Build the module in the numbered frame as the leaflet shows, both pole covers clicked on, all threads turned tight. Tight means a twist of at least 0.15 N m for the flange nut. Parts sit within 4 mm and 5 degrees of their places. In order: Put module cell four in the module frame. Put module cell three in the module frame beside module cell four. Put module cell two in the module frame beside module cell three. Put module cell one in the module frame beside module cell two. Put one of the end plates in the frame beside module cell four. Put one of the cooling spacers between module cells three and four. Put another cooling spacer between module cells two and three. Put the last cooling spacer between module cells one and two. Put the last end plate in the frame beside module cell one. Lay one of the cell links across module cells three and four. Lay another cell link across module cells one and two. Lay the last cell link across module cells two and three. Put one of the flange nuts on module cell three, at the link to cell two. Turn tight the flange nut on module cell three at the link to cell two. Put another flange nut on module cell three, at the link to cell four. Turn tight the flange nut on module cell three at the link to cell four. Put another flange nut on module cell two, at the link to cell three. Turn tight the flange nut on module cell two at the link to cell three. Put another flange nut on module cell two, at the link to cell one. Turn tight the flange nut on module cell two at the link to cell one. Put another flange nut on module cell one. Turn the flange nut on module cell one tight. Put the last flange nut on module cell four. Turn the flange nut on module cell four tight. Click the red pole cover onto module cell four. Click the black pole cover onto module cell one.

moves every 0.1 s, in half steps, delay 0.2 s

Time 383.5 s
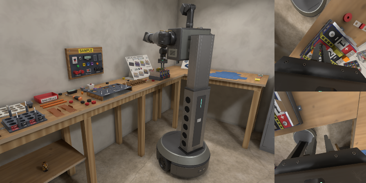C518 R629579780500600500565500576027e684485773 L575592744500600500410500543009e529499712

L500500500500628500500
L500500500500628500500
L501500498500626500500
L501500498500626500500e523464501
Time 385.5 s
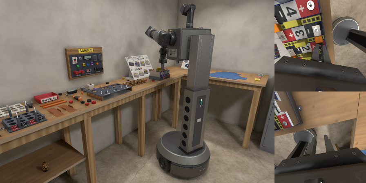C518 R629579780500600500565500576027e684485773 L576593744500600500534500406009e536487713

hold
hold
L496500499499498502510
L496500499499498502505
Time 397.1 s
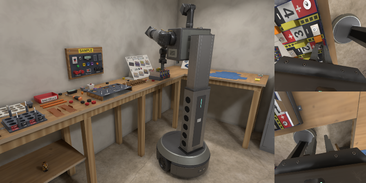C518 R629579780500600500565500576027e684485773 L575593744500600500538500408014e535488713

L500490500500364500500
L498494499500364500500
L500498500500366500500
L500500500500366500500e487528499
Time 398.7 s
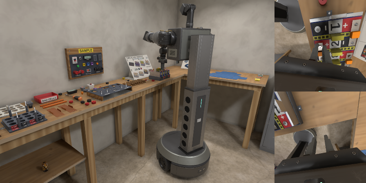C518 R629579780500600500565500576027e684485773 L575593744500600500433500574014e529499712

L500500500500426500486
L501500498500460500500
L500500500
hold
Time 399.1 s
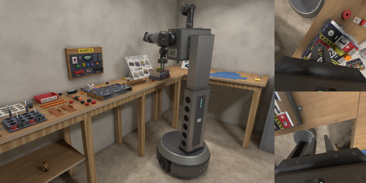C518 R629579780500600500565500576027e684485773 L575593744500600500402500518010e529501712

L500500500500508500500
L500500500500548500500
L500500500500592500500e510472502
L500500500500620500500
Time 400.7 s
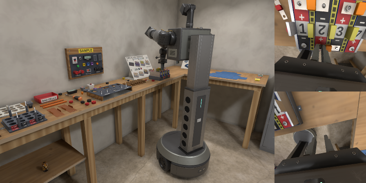C518 R629579780500600500565500576027e684485773 L575593744500600500592500538009e535488713

L500500496497626501500e496506500
L500500496497628501500
L499500497498626499500e500500500
L499500497500628500500e500502500
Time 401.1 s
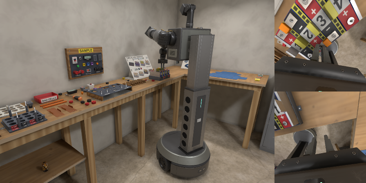C518 R629579780500600500565500576027e684485773 L575593744500600501594500467009e535488713

L497500497500620500500e496508500
L497500497500580500500
L497500497498536499500
hold
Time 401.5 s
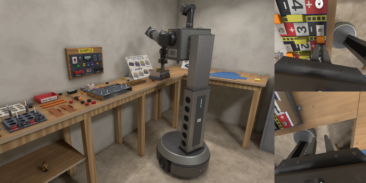C518 R629579780500600500565500576027e684485773 L576593744500600501538501407009e535488713

L497500497499500502500
hold
hold
L497500497500498500510
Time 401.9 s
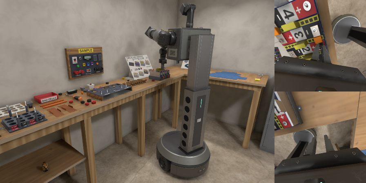C518 R629579780500600500565500576027e684485773 L576593744500600501534501406009e535488713

L497500497500498500505
hold
hold
L499496502497472501500
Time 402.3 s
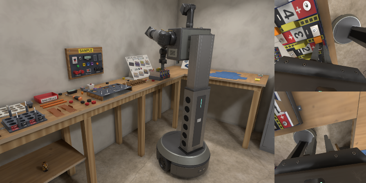C518 R629579780500600500565500576027e684485773 L575593744500600501534501406014e535488713

L501494503500426500500
L500490500500386500500
L499488497500368500500
L498490499500364500500
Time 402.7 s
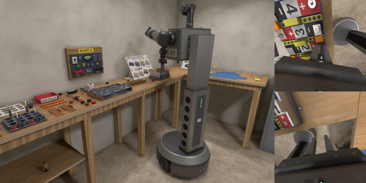C518 R629579780500600500565500576027e684485773 L575593744500600500560500420014e533490713

L500496500500366500500
L500498500499366502500e489528500
L501500498499364502500e496520500
L500500500500364500500e498510499
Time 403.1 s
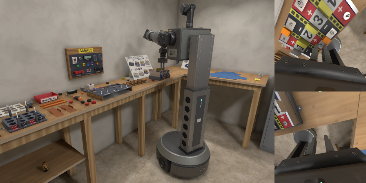C518 R629579780500600500565500576027e684485773 L575591744500600500600500496014e530496712

L500500500500364500500e500496500
L500500500500364500500e500498500
L500498500499364502500e504494501
L501502498500364500500e498510499
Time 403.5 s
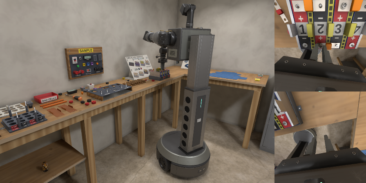C518 R629579780500600500565500576027e684485773 L575591744500600500566500575014e530497712

L500498500502366501500e498500499
L500506500500366500500e500510500
L500510500500366500500e504504501
L501516498500364500500e499516502
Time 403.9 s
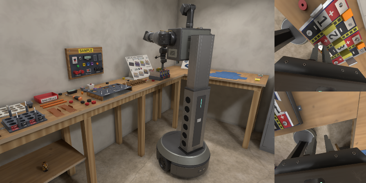C518 R629579780500600500565500576027e684485773 L575591744500600501483499598014e529498712

L500510500500364500500e502504501
L500504500500382500500e500506500
L498498499500410500500
L501498498500444500486
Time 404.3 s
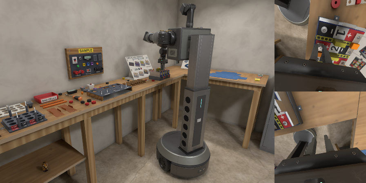C518 R629579780500600500565500576027e684485773 L575593744500600500412500548014e530499712

L500500500500474500500
L500500500
hold
hold
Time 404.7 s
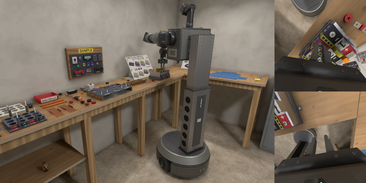C518 R629579780500600500565500576027e684485773 L575593744500600500401500517009e529501712

hold
L500500500500524500500
L500500500500570500500
L500500500500608500500e508468501
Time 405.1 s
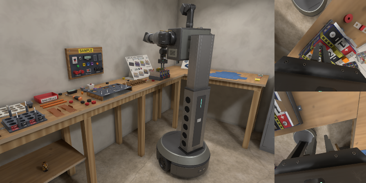C518 R629579780500600500565500576027e684485773 L575593744500600500402500521009e529501712

L500500500500624500500
L500500500500626500500
L500500500500626500500
L501500498500626500500e519466501
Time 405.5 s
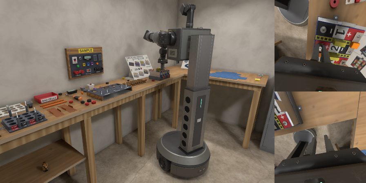C518 R629579780500600500565500576027e684485773 L575593744500600500452500588009e531495713

L501500498500628500500
L501500498500626500500
L501500498499626502500e513484501
L501500498500628500500e506494500
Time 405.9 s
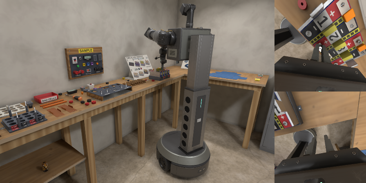C518 R629579780500600500565500576027e684485773 L575593744500600500533500595009e534489713

L501500496500628500500e502500501
L500500496498628499500e500500500
L500500496500626500500e502500501
L500500496498626499500e500502500
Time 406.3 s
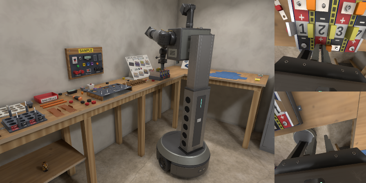C518 R629579780500600500565500576027e684485773 L575593744500600501588500548009e535488713

L500500496500626500500e502502501
L500500496499626502500e502502501
L500500496500628500500e502502501
L499500497498628499500e502502501
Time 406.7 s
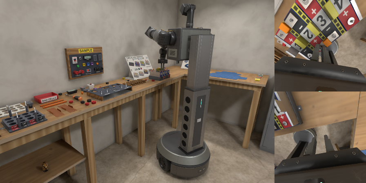C518 R629579780500600500565500576027e684485773 L575593744500600501595500467009e535488713

L499500497498626499500e496506500
L497500497500602500500
L497500497500558500500
hold
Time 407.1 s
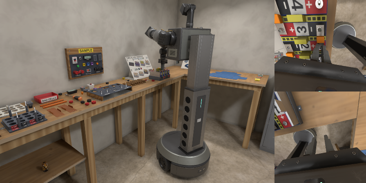C518 R629579780500600500565500576027e684485773 L576593744500600501538500408009e535488713

hold
L497500497499500502500
L497500497499500502510
L497500497499500502505
hold
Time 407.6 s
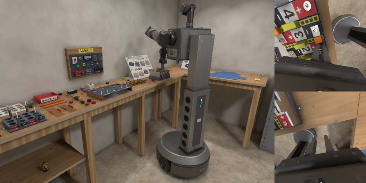C518 R629579780500600500565500576027e684485773 L576593744500600501535500406009e535488713

hold
hold
hold
L500500500500492500500
